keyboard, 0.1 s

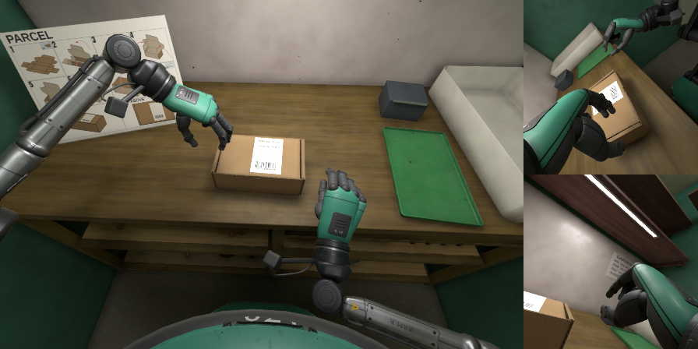R 136 409 278, 10 38 92, 24 -91 34, 5, tips 15 32 124, 16 61 126, 7 44 75, -10 40 66, -22 39 60. L -125 392 368, 4 100 1, -100 3 6, 50, tips 15 -14 125, 23 -79 126, 6 -79 125, -10 -40 66, -21 -39 60. Base. Head 3 50. Camera 540, 0 82 58, 100 0 0

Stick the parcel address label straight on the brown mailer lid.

R> x1 L> a12 r4 w1 x1
